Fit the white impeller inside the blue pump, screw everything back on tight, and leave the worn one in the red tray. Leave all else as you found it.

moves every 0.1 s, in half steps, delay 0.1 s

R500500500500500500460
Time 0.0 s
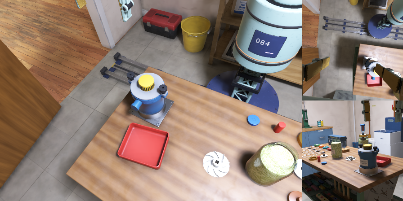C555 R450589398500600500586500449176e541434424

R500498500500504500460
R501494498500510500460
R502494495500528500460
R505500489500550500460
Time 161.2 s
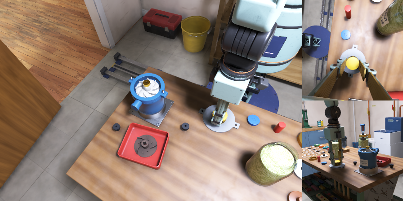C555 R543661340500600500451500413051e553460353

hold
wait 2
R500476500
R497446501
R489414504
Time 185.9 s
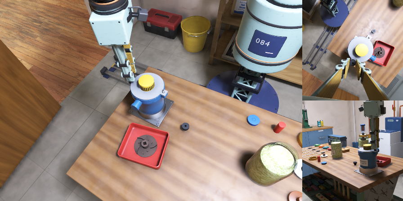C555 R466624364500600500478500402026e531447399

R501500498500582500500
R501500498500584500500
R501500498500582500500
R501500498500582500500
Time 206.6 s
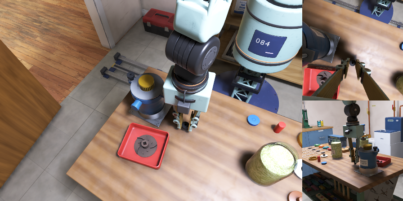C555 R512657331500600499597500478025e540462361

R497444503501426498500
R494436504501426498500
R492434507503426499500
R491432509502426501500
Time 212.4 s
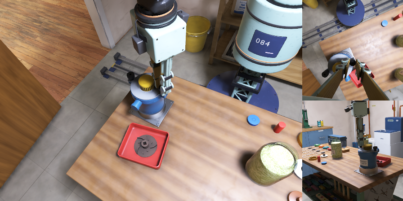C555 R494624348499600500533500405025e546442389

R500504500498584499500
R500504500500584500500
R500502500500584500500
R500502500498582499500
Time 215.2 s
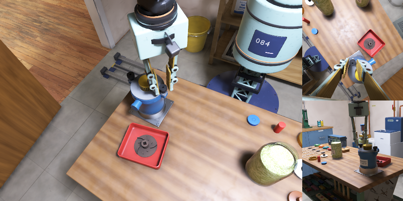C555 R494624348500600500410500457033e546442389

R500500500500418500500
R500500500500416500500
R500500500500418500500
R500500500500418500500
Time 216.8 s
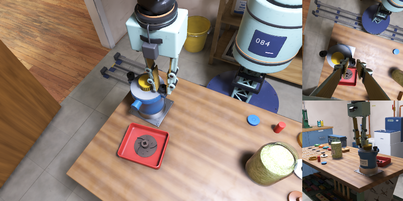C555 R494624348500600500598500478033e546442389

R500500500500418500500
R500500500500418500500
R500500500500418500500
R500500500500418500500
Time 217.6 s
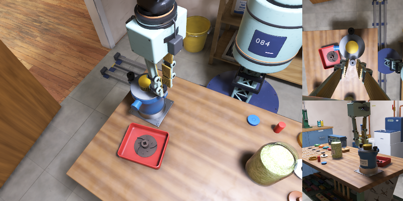C555 R494624348500600500553500585033e546442389

R500500500500418500500
R500498500500418500500
R500500500500418500500
R500500500500418500500
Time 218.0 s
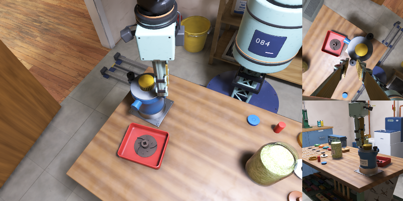C555 R494624348500600500494500600033e546442389

R500500500500432500467
R500500500500464500500
hold
hold
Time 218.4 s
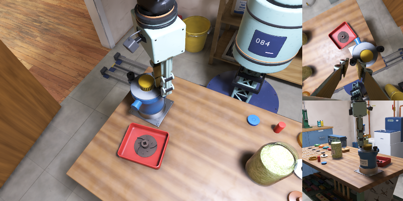C555 R494624348500600500456500590033e546442388

hold
hold
hold
hold
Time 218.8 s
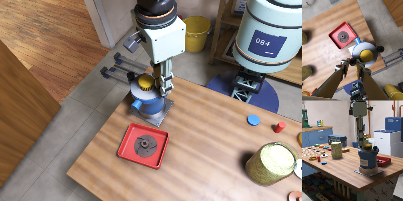C555 R494624348500600500457500590026e546442389

hold
hold
R500500500500534500500
R500500500500568500500
R500500500500582500500
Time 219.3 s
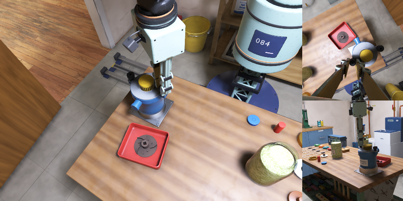C555 R494624348500600500472500596026e546442389

R500500500500584500500
R500500500500584500500
R500500500500582500500
R500500500500582500500
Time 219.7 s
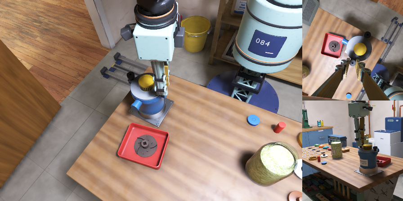C555 R494624348500600500533500594026e546442389

R500500500500582500500
R500500500500584500500
R500500500500584500500
R500500500500582500500
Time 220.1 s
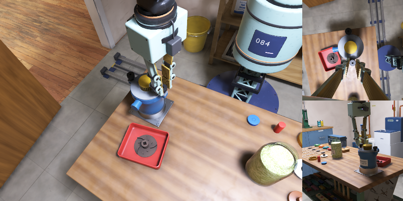C555 R494624348500600500582500557026e546442389

R500500500500582500500
R500500500500582500500
R500500500500584500500
R500500500500584500500
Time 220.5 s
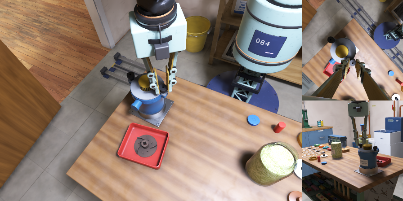C555 R494624348500600500600500500026e546442389

R500500500500582500500
R500500500500582500500
R500500500500582500500
R500500500500584500500
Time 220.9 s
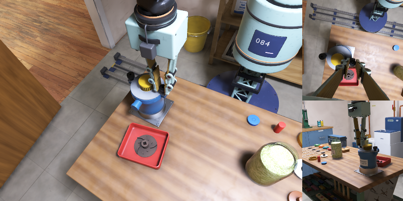C555 R494624348500600500581500442026e546442389

R500500500500582500500
R500500500500582500500
R500500500500584500500
R500500500500584500500
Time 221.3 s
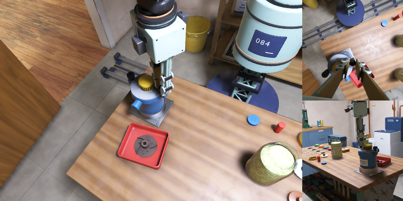C555 R494624348500600500532500405026e546442389

R500500500500582500500
R500500500500582500500
R500500500500582500500
R500500500500584500500
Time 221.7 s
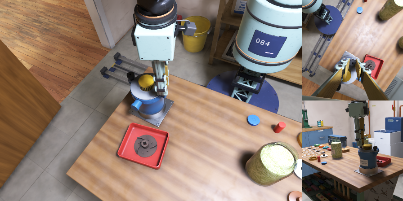C555 R494624348500600500472500404026e546442389

R500500500500584500500
R500500500500582500500
R500500500500582500500
R500500500500582500500
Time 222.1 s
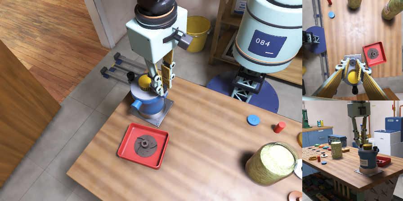C555 R494624348500600500421500438026e546442389

R500500500500582500500
R500500500500582500500
R500500500500582500500
R500500500500582500500
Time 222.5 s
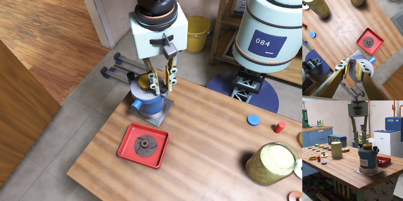C555 R494624348500600500400500495026e546442388

R500500500500582500500
R500500500500584500500
R500500500500574500510
R500500500500542500507
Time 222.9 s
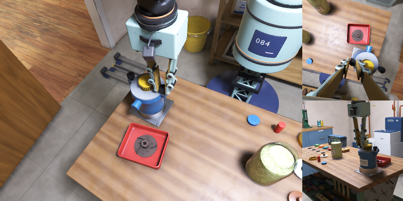C555 R494624348500600500416500554026e546442388

hold
hold
R500500500500488500500
R500500500500458500500
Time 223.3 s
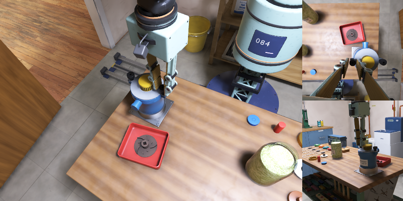C555 R494624348500600500422500562033e546442388

R500500500500430500500
R500500500500418500500
R500500500500418500500
R500500500500418500500
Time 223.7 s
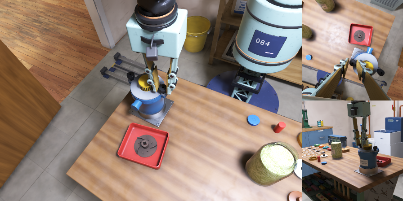C555 R494624348500600500401500517033e546442388

R500500500500418500500
R500500500500416500500
R500500500501416498500
R500500500501418498500
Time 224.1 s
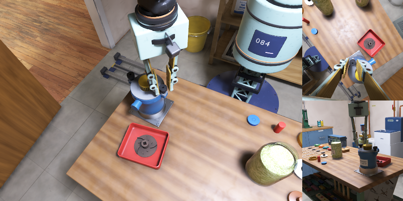C555 R494624348500600500410500457033e546442388

R500500500500418500500
R500500500500418500500
R500500500500416500500
R500500500500418500500
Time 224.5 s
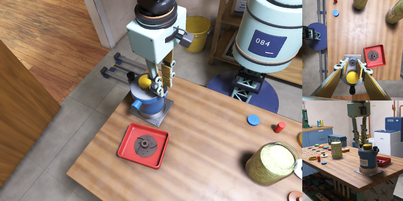C555 R494624348500600500452500412033e546442388

R500500500500418500500
R500500500500418500500
R500500500500418500500
R500498500500418500500
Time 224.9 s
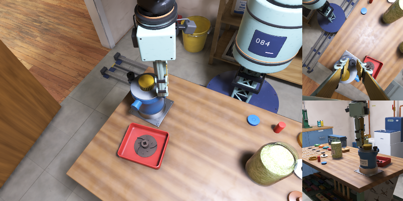C555 R494624348500600500511500401033e546442389

R500500500500418500500
R500502500500418500500
R500500500500416500500
R500500500500416500500
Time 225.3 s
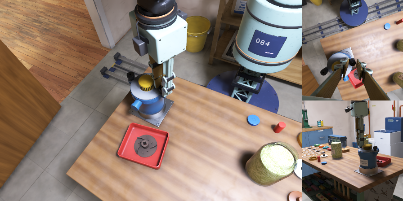C555 R494624348500600500567500425033e546442389

R500500500500418500500
R500500500500418500500
R500500500500418500500
R500500500500418500500
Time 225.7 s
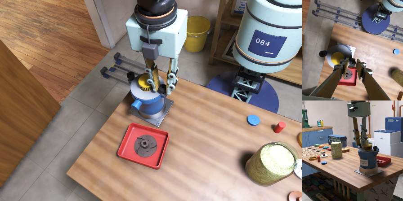C555 R494624348500600500598500478033e546442389

R500500500500418500500
R500500500500418500500
R500500500500416500500
R500500500500416500500
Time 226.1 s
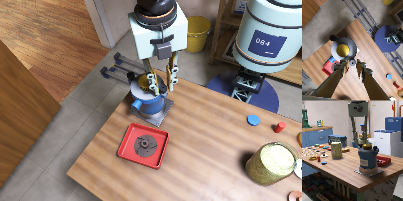C555 R494624348500600500592500538033e546442389

R500500500500418500500
R500500500500418500500
R500500500500418500500
R500500500500418500500
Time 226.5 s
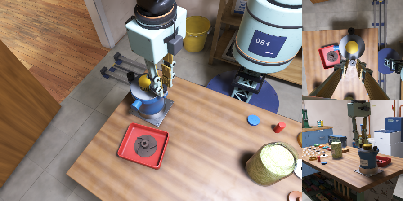C555 R494624348500600500553500585033e546442389

R500500500500418500500
R500500500500418500500
R500500500500418500500
R500500500500416500500
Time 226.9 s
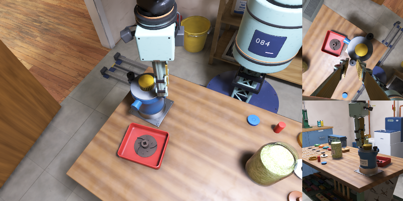C555 R494624348500600500494500600033e546442388

R500500500500432500467
R500500500500466500500
hold
R500500500500500500500
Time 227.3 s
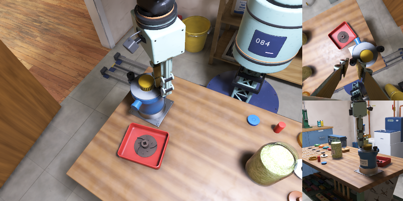C555 R494624348500600500457500590029e546442388

hold
hold
hold
hold
R500500500500534500500
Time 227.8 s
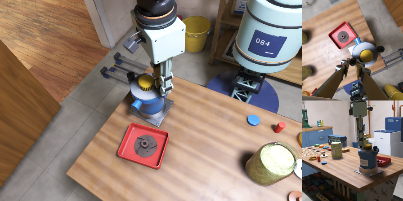C555 R494624348500600500457500590024e546442388

R500500500500570500500
R500500500500584500500
R500500500500582500500
R500500500500582500500
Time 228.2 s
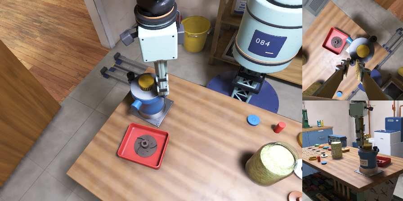C555 R494624348500600500511500599024e546442388

R500500500500582500500
R500500500500582500500
R500500500500582500500
R500500500500582500500
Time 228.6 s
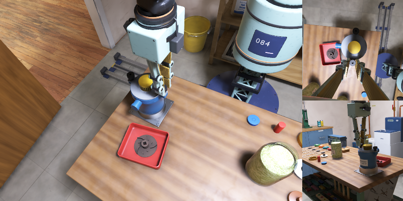C555 R494624348500600500566500575024e546442389

R500500500500584500500
R500500500500584500500
R500500500500582500500
R500500500500582500500
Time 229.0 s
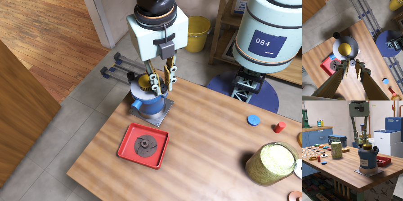C555 R494624348500600500597500522024e546442389

R500500500500582500500
R500500500500582500500
R500500500500582500500
R500500500500584500500
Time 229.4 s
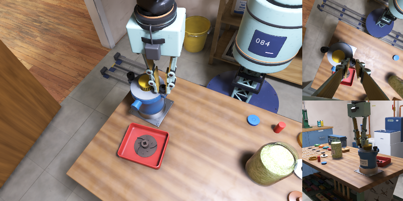C555 R494624348500600500593500462024e546442389

R500500500500584500500
R500500500500582500500
R500500500500582500500
R500500500500582500500
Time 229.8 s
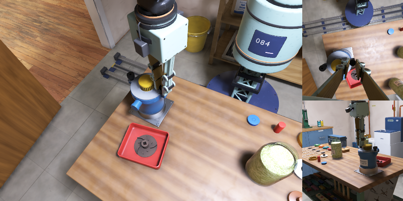C555 R494624348500600500553500415024e546442389

R500500500500584500500
R500500500501584498500
R500500500501582498500
R500500500500582500500
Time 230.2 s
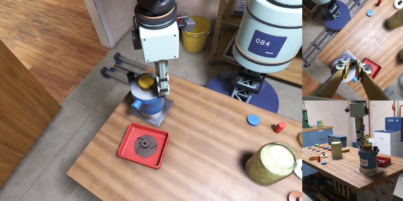C555 R494624348500600500494500400024e546442389

R500500500499582502500
R500500500500582500500
R500500500500584500500
R500500500500584500500
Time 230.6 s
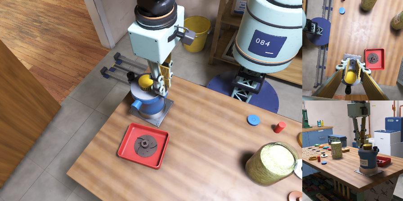C555 R494624348500600500438500422024e546442388

R500500500500582500500
R500500500500582500500
R500500500500582500500
R500500500500584500500
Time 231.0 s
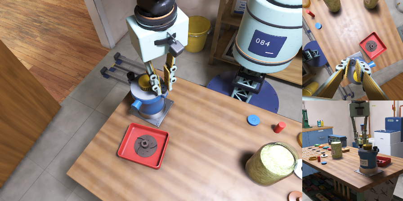C555 R494624348500600500404500472024e546442388

R500500500500584500500
R500500500500582500500
R500500500500582500500
R500500500499582502500
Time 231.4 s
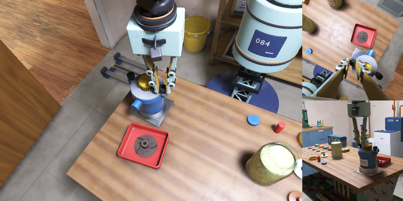C555 R494624348500600500406500533024e546442388

R500500500499572502510
R500500500500542500509
hold
hold
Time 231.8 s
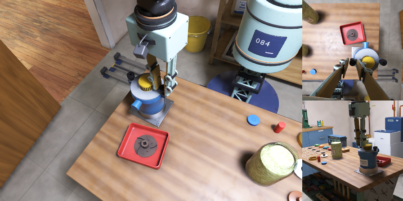C555 R494624348500600500423500563033e546442388

R500500500500488500500
R500500500500460500500
R500500500500432500500
R500500500500418500500
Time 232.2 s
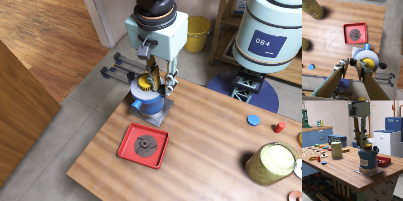C555 R494624348500600500408500540033e546442388

R500500500500416500500
R500500500500418500500
R500500500500418500500
R500500500500418500500
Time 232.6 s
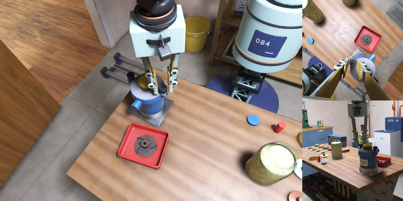C555 R494624348500600500402500479033e546442388

R500500500500418500500
R500500500500418500500
R500500500500418500500
R500500500500418500500
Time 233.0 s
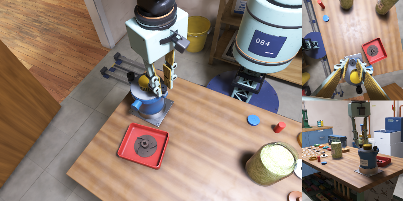C555 R494624348500600500432500427033e546442388

R500500500500420500500
R500500500500420500500
R500500500500418500500
R500500500500418500500
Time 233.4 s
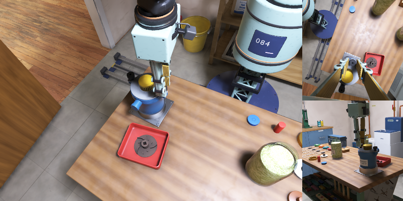C555 R494624348500600500486500401033e546442388

R500500500500418500500
R500500500500418500500
R500500500500418500500
R500500500500418500467
